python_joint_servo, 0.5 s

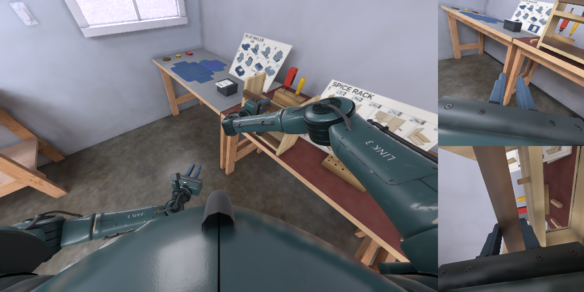R joints 82 5 -122 59 17 -101 33, 658 -204 1001, 65 -76 1, 1 -1 -100, 34. L joints 26 38 -84 99 -60 -55 -70, 464 102 811, 95 -24 -19, -25 -97 0, 20. Torso joints 435. Base. Head 0 49. Camera 108 0 1360, 66 0 -75, 0 -100 0
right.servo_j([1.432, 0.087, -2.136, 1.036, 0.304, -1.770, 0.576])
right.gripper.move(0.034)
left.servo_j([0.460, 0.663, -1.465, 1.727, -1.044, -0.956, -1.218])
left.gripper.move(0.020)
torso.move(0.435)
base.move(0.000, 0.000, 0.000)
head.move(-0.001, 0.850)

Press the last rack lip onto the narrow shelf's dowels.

right.servo_j([1.408, 0.053, -2.132, 0.923, 0.322, -1.744, 0.559])
right.gripper.move(0.001)
left.servo_j([0.459, 0.660, -1.466, 1.722, -1.048, -0.955, -1.214])
torso.move(0.436)
head.move(-0.001, 0.849)
